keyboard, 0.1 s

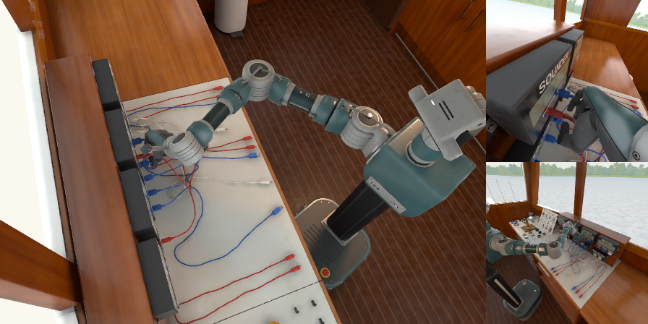R -213 991 525, -42 89 -15, -36 -1 93, 13, tips 17 27 106, 18 66 108, 6 44 72, -10 41 62, -21 39 57. Base. Camera 1985, 7 89 46, 100 -8 0

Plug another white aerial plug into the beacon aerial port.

> x1
